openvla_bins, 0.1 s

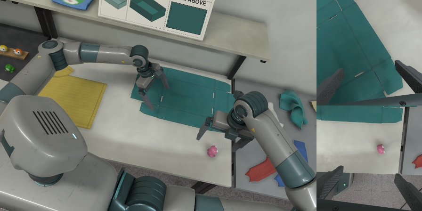R 220 137 856, -15 52 84, 95 31 -3, 128. L 5 -41 1104, 32 60 73, -53 75 -39, 128. Base. Camera 1745, 14 -52 -84

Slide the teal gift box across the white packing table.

128 128 128 128 128 128 255 137 124 137 124 124 117 255 128 128 128
